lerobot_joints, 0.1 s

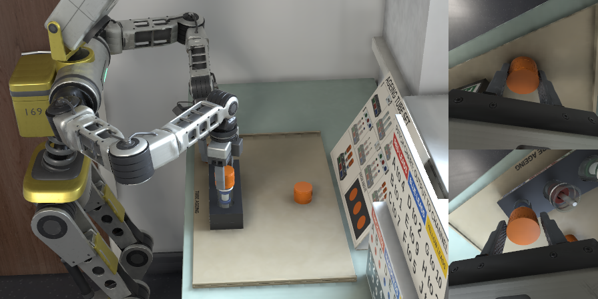R joints 102 58 -98 110 -83 90 -110, 415 -250 138, 0 0 -100, 32 95 0, 58. L joints 86 23 -99 109 79 -77 52, 380 23 31, 8 -6 -99, 59 81 0, 47. Torso joints 414. Base. Camera 408 -1764 1214, 0 84 -55, 100 -3 -3
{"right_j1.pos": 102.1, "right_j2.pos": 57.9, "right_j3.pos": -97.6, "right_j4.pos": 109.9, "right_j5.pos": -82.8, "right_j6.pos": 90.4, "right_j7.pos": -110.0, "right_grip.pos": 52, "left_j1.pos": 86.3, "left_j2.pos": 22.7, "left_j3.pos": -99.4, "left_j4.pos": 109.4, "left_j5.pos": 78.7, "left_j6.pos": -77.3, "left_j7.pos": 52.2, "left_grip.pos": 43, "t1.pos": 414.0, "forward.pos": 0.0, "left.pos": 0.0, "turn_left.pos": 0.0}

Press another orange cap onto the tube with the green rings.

{"right_j1.pos": 104.9, "right_j2.pos": 57.5, "right_j3.pos": -98.0, "right_j4.pos": 109.6, "right_j5.pos": -81.2, "right_j6.pos": 91.8, "right_j7.pos": -110.4, "right_grip.pos": 52, "left_j1.pos": 87.9, "left_j2.pos": 22.9, "left_j3.pos": -98.1, "left_j4.pos": 110.3, "left_j5.pos": 80.6, "left_j6.pos": -78.6, "left_j7.pos": 52.4, "left_grip.pos": 31, "t1.pos": 415.7, "forward.pos": 0.0, "left.pos": 0.0, "turn_left.pos": 0.0}
